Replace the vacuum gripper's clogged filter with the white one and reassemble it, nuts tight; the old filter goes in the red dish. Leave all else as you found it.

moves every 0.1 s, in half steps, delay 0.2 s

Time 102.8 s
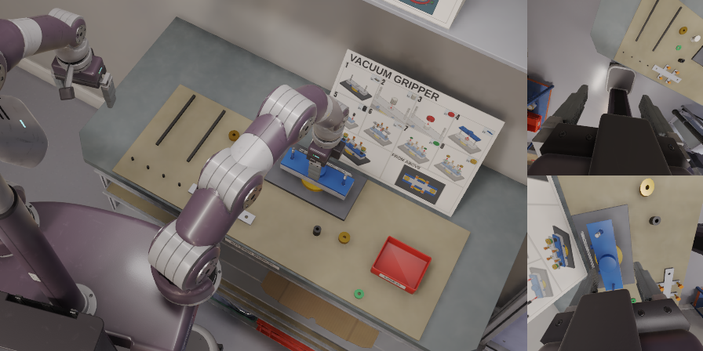C562 R548874459500600499451500413065e520767422 L415818464500600500597500475094e393721411

hold
R498498499
hold
hold
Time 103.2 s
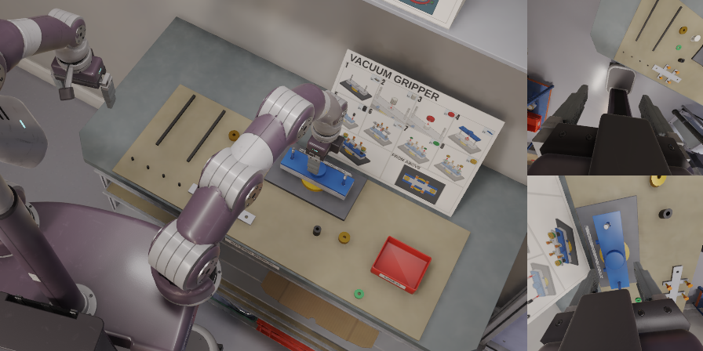C562 R548876461500600500451500413065e520768422 L415818464500600500597500475094e393721411

hold
R498528499
R500560497
R498566496
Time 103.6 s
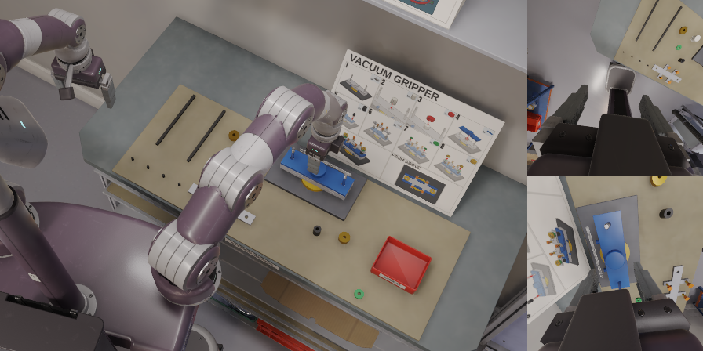C562 R548876462500600501451501413065e520770423 L415818464500600500597500475094e393721411

R498558499
R498538499
R497518498
R497506498
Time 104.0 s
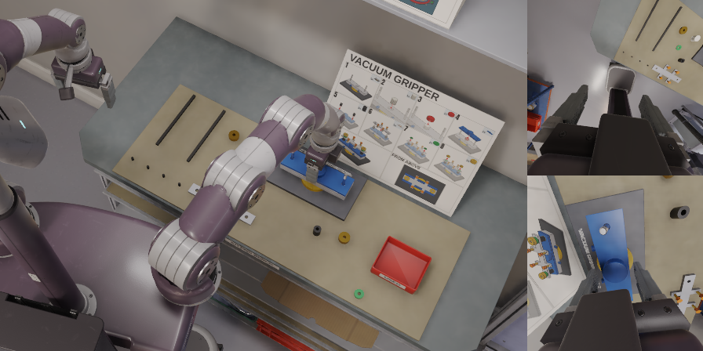C562 R548890461500600500451500413065e522781425 L415818464500600500597500475094e393721411

R497500498500500500500
hold
R498498499500500500483
hold
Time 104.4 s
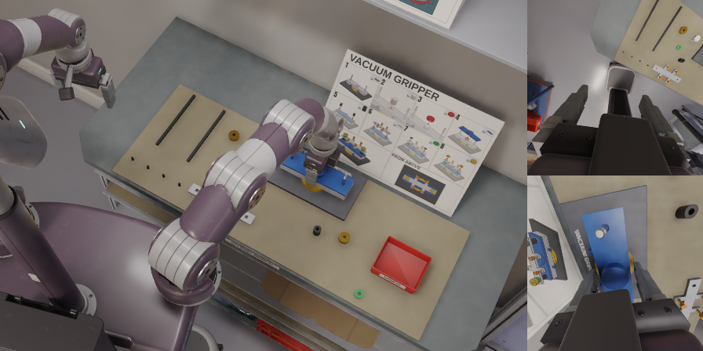C562 R548892461500600500451500413065e522782425 L415818464500600500597500475094e393721411

R498496499
hold
hold
hold
R498466499
